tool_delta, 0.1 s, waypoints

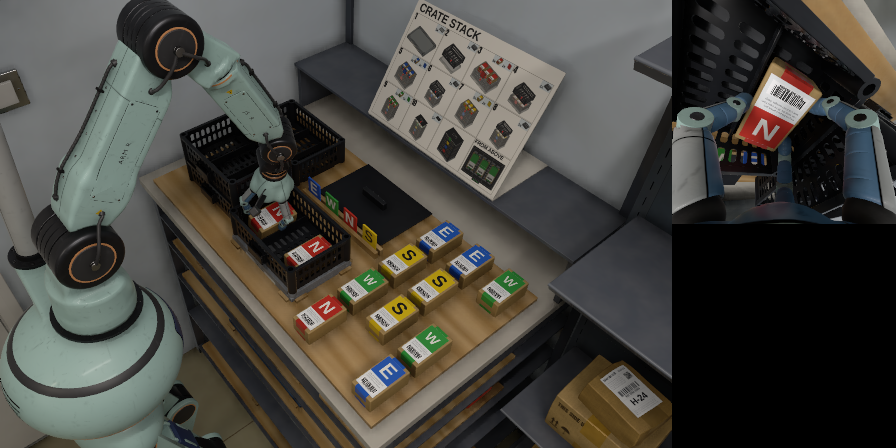R -158 1005 1027, -14 97 19, -62 -24 74, 65, tips 0 -47 147, 32 20 146, -31 19 146. Base. Camera 1091, 0 71 70, 100 0 0

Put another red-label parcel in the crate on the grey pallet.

R500500500500500500507t500495500i504502500m496503500 B500500500
